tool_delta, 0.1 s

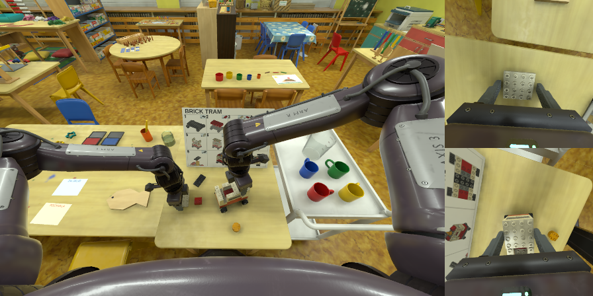R 68 546 266, 11 99 4, 35 0 -94, 63. L -182 656 250, 0 100 0, -5 0 100, 76. Base. Head -1 50. Camera 668, 0 77 64, 100 0 0

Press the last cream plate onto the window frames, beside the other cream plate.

R499500502500500500510 L501499500500500500460 B500500500
